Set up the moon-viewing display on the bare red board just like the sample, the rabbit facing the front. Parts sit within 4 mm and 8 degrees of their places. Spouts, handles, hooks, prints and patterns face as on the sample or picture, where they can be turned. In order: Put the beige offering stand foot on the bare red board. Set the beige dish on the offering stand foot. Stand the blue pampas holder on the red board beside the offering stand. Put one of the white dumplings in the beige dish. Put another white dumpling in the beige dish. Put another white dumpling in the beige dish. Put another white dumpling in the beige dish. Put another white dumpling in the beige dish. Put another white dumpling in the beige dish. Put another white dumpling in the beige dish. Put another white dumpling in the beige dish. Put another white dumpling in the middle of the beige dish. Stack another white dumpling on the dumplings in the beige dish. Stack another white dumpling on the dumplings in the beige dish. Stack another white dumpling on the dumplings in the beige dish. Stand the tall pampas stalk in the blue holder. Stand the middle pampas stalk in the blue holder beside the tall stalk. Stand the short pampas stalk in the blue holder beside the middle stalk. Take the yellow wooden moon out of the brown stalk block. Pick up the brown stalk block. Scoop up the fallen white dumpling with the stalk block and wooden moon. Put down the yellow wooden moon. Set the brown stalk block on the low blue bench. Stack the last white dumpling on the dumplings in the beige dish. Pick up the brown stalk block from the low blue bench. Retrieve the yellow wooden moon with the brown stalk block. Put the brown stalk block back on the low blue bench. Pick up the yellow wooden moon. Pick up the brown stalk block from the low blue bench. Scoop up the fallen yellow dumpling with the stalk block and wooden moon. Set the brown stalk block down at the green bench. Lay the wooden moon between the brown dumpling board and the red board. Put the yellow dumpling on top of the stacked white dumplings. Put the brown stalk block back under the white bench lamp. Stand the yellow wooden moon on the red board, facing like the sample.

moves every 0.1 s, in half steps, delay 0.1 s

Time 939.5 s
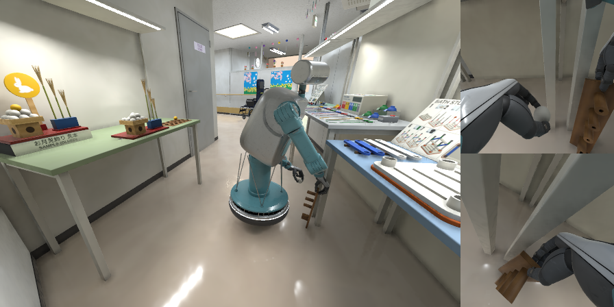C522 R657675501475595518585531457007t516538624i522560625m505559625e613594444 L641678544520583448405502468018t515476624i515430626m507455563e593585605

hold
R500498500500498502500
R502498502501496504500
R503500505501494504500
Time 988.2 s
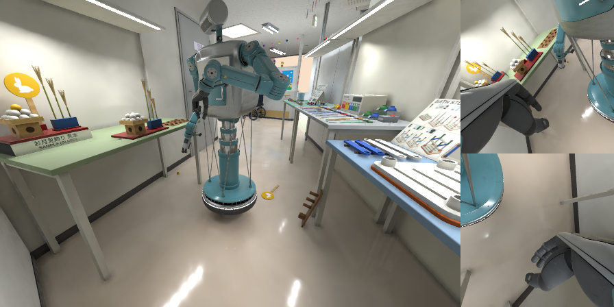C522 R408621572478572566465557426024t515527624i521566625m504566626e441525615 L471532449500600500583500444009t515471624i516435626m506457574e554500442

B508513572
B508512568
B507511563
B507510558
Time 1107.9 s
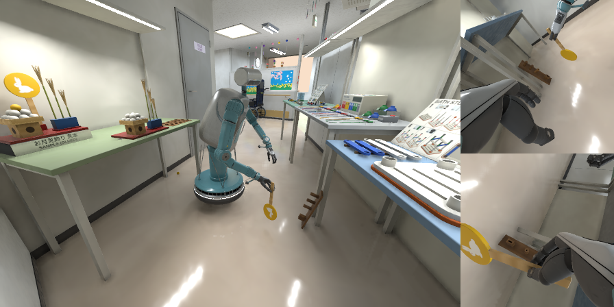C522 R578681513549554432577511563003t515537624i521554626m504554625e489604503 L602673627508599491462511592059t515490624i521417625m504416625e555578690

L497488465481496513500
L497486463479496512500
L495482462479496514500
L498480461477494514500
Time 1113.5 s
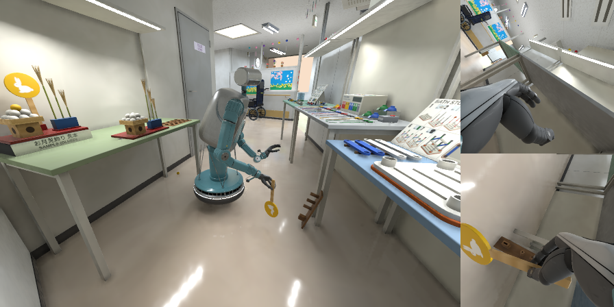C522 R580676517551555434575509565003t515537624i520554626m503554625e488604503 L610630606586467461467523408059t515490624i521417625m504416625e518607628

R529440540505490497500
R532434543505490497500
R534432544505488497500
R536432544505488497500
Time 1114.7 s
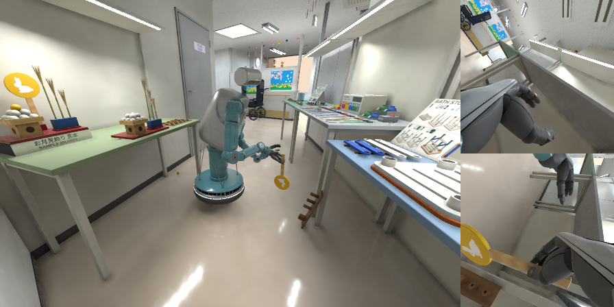C522 R603635545567557453558498581003t515537624i521554626m503555626e502606500 L610630606586467461467522408059t515490624i521417625m504416625e518607628

R545432542507490497500
R543432541507490497500
R543434541505488497500m501493497
R545432542505488497500
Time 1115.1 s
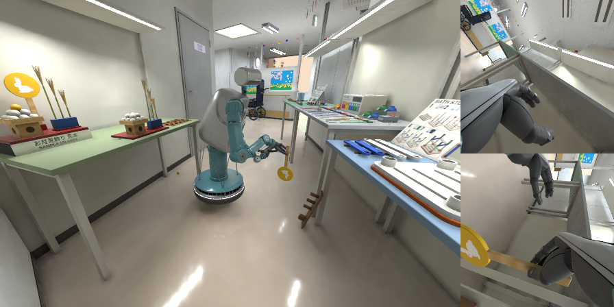C522 R613620554571558461552494585003t515537624i521554626m503555626e515606502 L610630606586467461467522408059t515490624i521417625m504416625e518607628

R543434541507490497500
R540434543507490497500
R538434542505490497500
R534432542504488499500
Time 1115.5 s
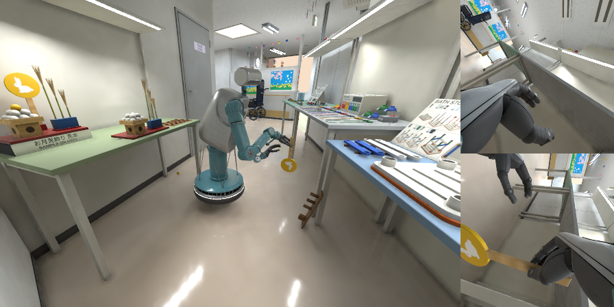C522 R622607564575558469545490589003t515537624i521554626m504555626e528604507 L610630606586467461467522408059t515490624i521417625m504416625e518607628

R530432543506488499500
R528432544507490497500e559474520
R525434546507490497500e567466509
R520434545507490497500e566462507
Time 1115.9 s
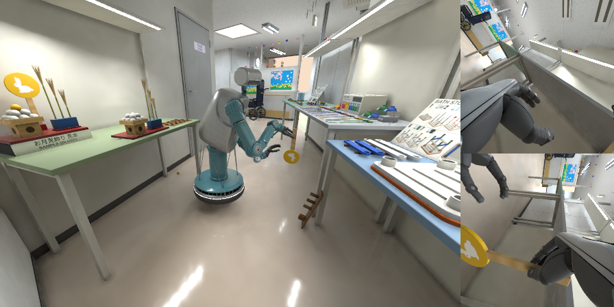C522 R628592573578558477537485592003t515537624i521554626m504555626e541599512 L610630606586467461467522408059t515490624i521417625m504416625e518607628

R516438542507490497500
R511442539504490499500
R507452534504492499500
R505462527504494499500e529476508
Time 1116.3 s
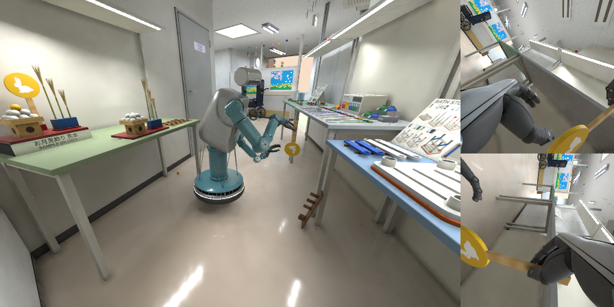C522 R631579582580558485531482593003t515537624i521554626m504555626e553592515 L610630606586467461467522408059t515490624i521417625m504416625e518607628

R502476519502496498500e527478495
R502484511e520482492
R501492504500498500500
Rm500492496
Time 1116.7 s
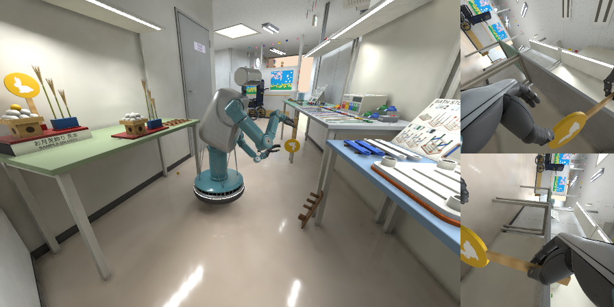C522 R632575586581557488528480594003t515537624i521554626m504555626e558588516 L610630606586467461467522408059t515490624i521417625m504416625e518607628

hold
hold
L506496491498500500500t500497500i500503500m500502500e509502498
L515494478494498501500t500492500i500505500m500508500e520502494
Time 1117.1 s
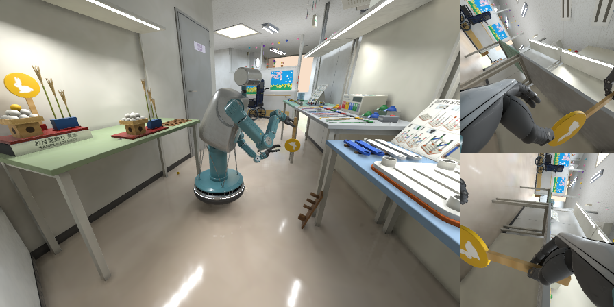C522 R632574586581558488528480594003t515537624i521554626m503555626e559587515 L610630606586467461467522408059t515490624i521417625m504416625e518607628

L523492468490496500500t500495500i500505500m500510500e529502487
L527490465490496500500t500495500i500505500m500505500e535500480
R500500500 L531488469492498500500t500496500i500505500m500504500e535500487
L533486480i500505500e533498498
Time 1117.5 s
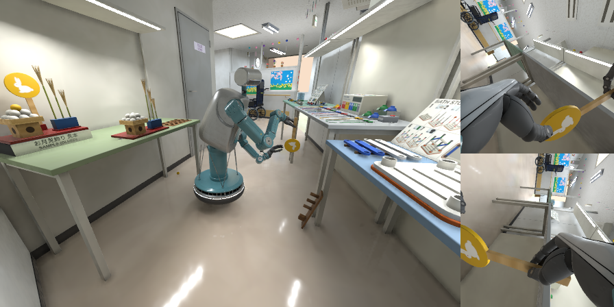C522 R632574586581558488528480594003t515537624i521554626m503555626e559588515 L615628600587464466470516406045t516484624i521423625m504425625e524607625

L534488484t500496500e532500502
L536486485t500495500i500503500m500502500e534498503
L538484485t500499500i500500501m500501500e534498503
L538484485t500497500i500502500m500501500e536496501
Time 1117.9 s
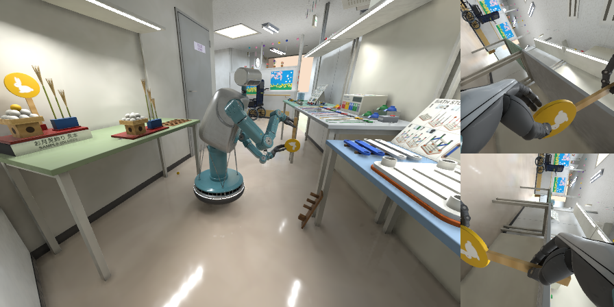C522 R632575586581558488528480594003t515537624i521554626m503555626e559588515 L623625596587464466470515406036t516479624i521428625m504427625e531607625

L536486485t499501500i500499500m500499500e536496501
L535486487e535494501
L531488488e531494498
L524490491e525494497
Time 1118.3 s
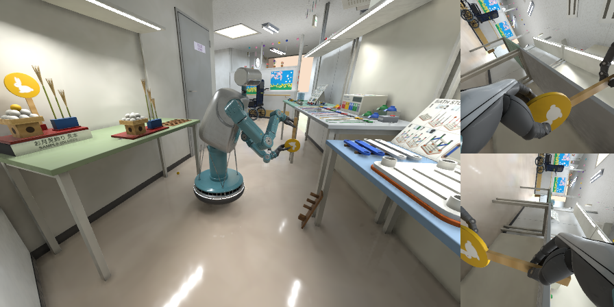C522 R632575586581558488528480594003t515537624i521554626m503555626e559588515 L630621593587464466470515406037t515479624i521427625m504427625e539606625

L513494495
hold
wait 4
L502500500
hold
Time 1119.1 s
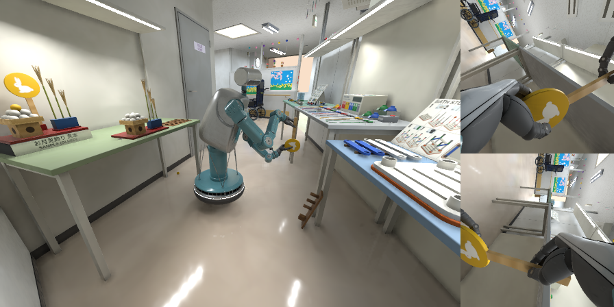C522 R632575586581558488528480594003t515537624i521554626m503555626e559588515 L633620592587464466470515406038t515480624i521427625m504426625e543605624

hold
hold
L502500500502502500500t500495500i500505500m500505500
L504500501502502498500
L504500501503502496500i500505500m500505500e516498509
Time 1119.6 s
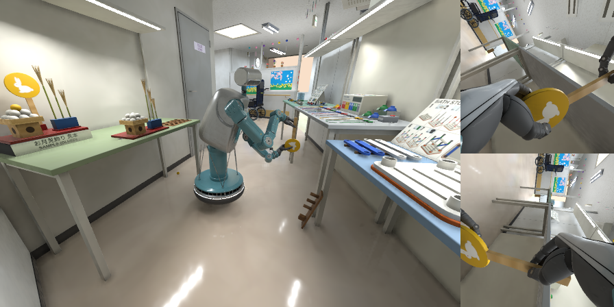C522 R632575586581558488528480594003t515537624i521554626m503555626e559588515 L633620592587464465469516406036t515479624i521427625m504427625e543605624

L504498501503502496500t500496500i500505500m500505500e518496512
L504500503502502498500t500496500i500505500m500505500
Li500505500m500505500
Lt500496500i500506500m500505500
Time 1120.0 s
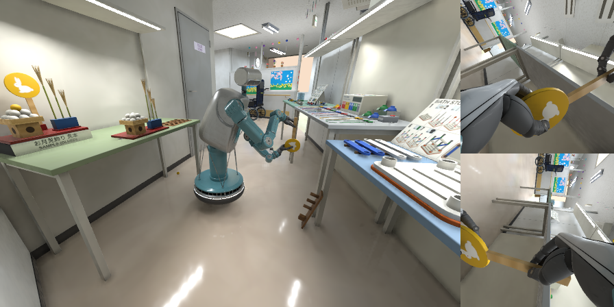C522 R632574586581557488528480594003t515537624i521554626m503555626e559588515 L634620593586463464468518407023t515473624i521434626m504434625e546605626

Lt500496500i500506500m500505500
Lt500496500i500506500m500505500
Lt500496500i500506500m500505500
Lt500496500i500506500m500505500
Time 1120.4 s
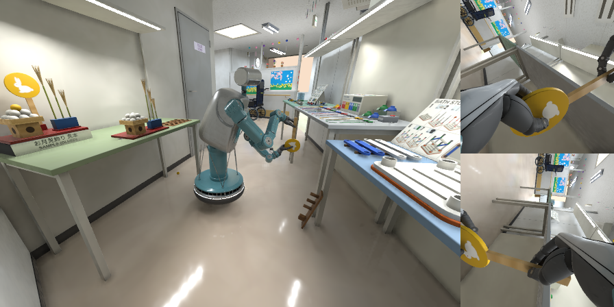C522 R632575586581558488528480594003t515537624i521554626m503555626e559588515 L634620593585463463468518407013t515469624i521441626m504440625e546605626

Rt502519493i500486494 Lt500496500i500506500m500505500
Lt500501500i500502499m500505500
Lt500498500i500504499m500501500
Ri498489496 Lt501493498i500505498m500500499
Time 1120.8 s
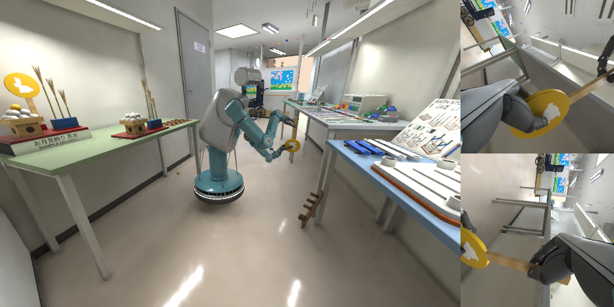C522 R632575586581558488528480594003t515537624i523554625m503555626e559588515 L634620593586463463468518407006t515467625i521446626m504446626e546605626

Lt501490497i500505498
Lt501490497i499506498m500502499
hold
Li499507498
